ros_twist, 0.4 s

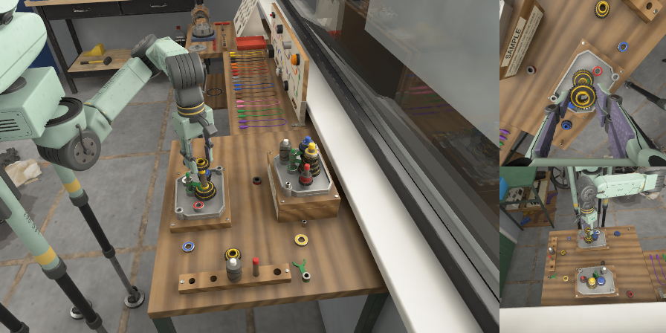R 554 -64 172, 0 0 -100, -85 -52 0, 43. Base. Camera 602 -745 708, 9 76 -65, 99 -15 -3

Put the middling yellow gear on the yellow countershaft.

twist: {linear: {x: 0.002, y: 0.000, z: -0.035}, angular: {x: 0.00, y: 0.00, z: 0.00}}
gripper: {position: 0.033}
cmd_vel: {linear: {x: 0.000, y: 0.000}, angular: {z: 0.000}}
